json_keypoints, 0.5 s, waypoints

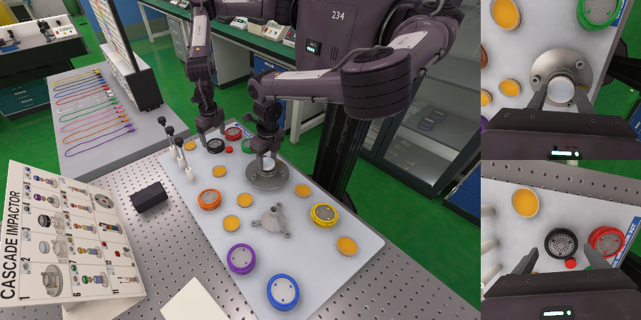R 439 -228 65, 0 0 -100, -97 -25 0, 91. L 366 24 82, 0 0 -100, -100 -9 0, 53. Base. Camera 728 465 652, -36 -62 -70, -82 56 -7
{"right": {"points": [438.6, -228.3, 185.4, 492.3, -214.4, 65.4, 384.8, -242.1, 65.4]}, "left": {"points": [365.7, 24.3, 202.0, 329.2, 20.8, 82.0, 402.3, 27.5, 82.0]}, "base": [0.0, 0.0, 0.000]}

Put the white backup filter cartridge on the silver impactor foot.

{"right": {"points": [438.3, -227.3, 165.7, 492.1, -213.5, 45.7, 384.6, -241.2, 45.7]}, "left": {"points": [364.5, 24.5, 191.5, 332.9, 21.4, 71.5, 396.4, 27.3, 71.5]}, "base": [0.0, -0.1, 0.000]}
